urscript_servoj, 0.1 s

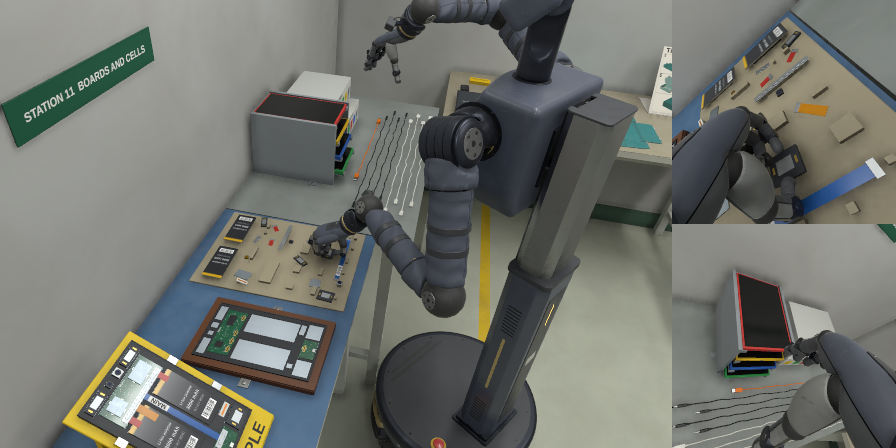R joints 109 27 -85 110 -106 93 -98, 504 -38 428, 0 0 -100, 100 0 0, 96, tips 15 -12 123, 21 106 124, 4 106 125, -13 107 122, -28 104 102. L joints -22 13 -8 124 -19 -74 50, 365 275 11, 1 1 -100, -82 -57 -1, 18, tips 16 -22 107, 17 -67 108, 6 -43 74, -10 -40 66, -22 -39 60. Torso joints 738. Base. Camera -428 1020 957, 57 -55 -61, -67 -74 5
servoj([1.9023, 0.4712, -1.4771, 1.9240, -1.8506, 1.6188, -1.7087]) # right
rq_move(0) # right
set_thumb([0.015, -0.012, 0.123]) # right
set_index([0.021, 0.106, 0.124]) # right
set_middle([0.004, 0.106, 0.125]) # right
set_ring([-0.013, 0.107, 0.122]) # right
set_little([-0.028, 0.104, 0.102]) # right
servoj([-0.3851, 0.2233, -0.1327, 2.1581, -0.3356, -1.2962, 0.8691]) # left
rq_move(207) # left
set_thumb([0.016, -0.022, 0.107]) # left
set_index([0.017, -0.067, 0.108]) # left
set_middle([0.006, -0.043, 0.074]) # left
set_ring([-0.010, -0.040, 0.066]) # left
set_little([-0.022, -0.039, 0.060]) # left
set_torso([0.738])
set_base([0.000, 0.000, 0.0000])

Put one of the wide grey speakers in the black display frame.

rq_move(216) # left
set_thumb([0.017, -0.025, 0.106]) # left
set_index([0.017, -0.065, 0.106]) # left
set_middle([0.006, -0.043, 0.072]) # left
set_ring([-0.010, -0.040, 0.064]) # left
set_little([-0.021, -0.039, 0.058]) # left
